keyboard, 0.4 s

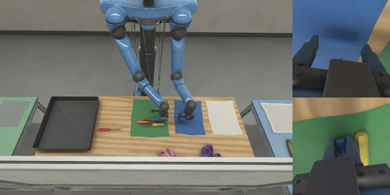R 143 1260 578, 0 100 0, 0 0 -100, 24. L 332 1219 569, 0 100 0, -100 0 0, 94. Base. Camera 1278, 1 84 54, 100 -1 0

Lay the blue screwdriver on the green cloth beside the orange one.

R> f4 z10
